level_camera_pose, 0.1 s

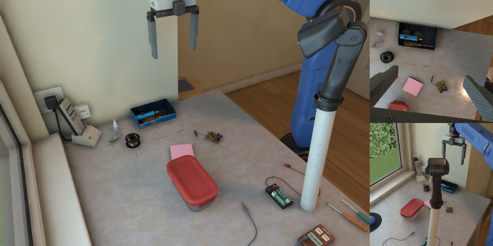R -31 371 838, 0 100 0, 88 0 48, 128. Camera 1418, 1 63 78, 100 -1 0
R492593460500600500588500548128

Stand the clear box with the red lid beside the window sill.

R494599448500600500588500548128
